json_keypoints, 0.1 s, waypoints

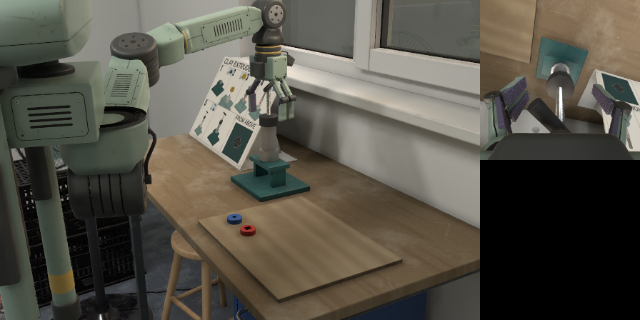R 595 488 199, 0 0 -100, -52 86 0, 109. Base. Camera 297 -806 540, 16 93 -33, 98 -18 -3
{"arm": {"points": [594.6, 488.6, 319.0, 628.1, 433.2, 199.2, 561.3, 543.4, 198.8]}, "base": [0.0, 0.0, 0.000]}

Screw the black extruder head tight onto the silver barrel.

{"arm": {"points": [593.8, 488.9, 318.9, 626.2, 457.5, 199.0, 562.0, 519.9, 198.7]}, "base": [0.2, 0.5, 0.000]}
